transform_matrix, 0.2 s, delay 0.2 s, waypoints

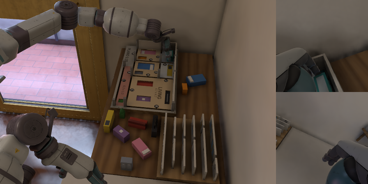R 651 -74 250, 0 -1 -100, 100 -5 0, 119, tips 21 -14 152, 30 130 154, 6 130 155. L 678 922 38, 36 -5 -93, 20 -97 13, 47, tips 22 -12 153, 21 -103 155, 9 -56 79. Base. Camera 947 -425 1042, -23 68 -70, 95 33 0
right matrix: 0.052 0.999 0.005 0.651 0.999 -0.052 -0.006 -0.074 -0.006 0.005 -1.000 0.250; gripper: 0.119; thumb: 0.021 -0.014 0.152; index: 0.030 0.130 0.154; middle: 0.006 0.130 0.155
left matrix: 0.911 0.200 0.361 0.678 0.232 -0.971 -0.049 0.922 0.341 0.128 -0.931 0.038; gripper: 0.047; thumb: 0.022 -0.012 0.153; index: 0.021 -0.103 0.155; middle: 0.009 -0.056 0.079
base: 0.000 0.000 0.000

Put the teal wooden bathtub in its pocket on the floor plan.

right matrix: 0.048 0.999 0.003 0.651 0.999 -0.048 -0.009 -0.074 -0.009 0.004 -1.000 0.250
left matrix: 0.935 0.205 0.290 0.682 0.232 -0.971 -0.063 0.923 0.269 0.127 -0.955 0.036; gripper: 0.032; thumb: 0.024 -0.028 0.152; index: 0.023 -0.086 0.153; middle: 0.009 -0.055 0.079
